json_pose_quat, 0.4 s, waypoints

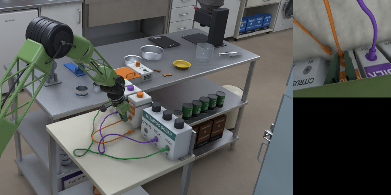R 950 65 45, 35 -6 -93, 18 98 0, 14. Base. Camera -179 -986 1053, 67 55 -49, 67 -74 9
{"arm": {"position": [0.950, 0.065, 0.045], "rotation": [0.180, 0.087, 0.980, -0.015], "gripper": 0.014}, "base": [0.000, 0.000, 0.000]}

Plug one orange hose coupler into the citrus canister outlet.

{"arm": {"position": [0.968, 0.062, 0.045], "rotation": [0.181, 0.084, 0.980, -0.015], "gripper": 0.000}}
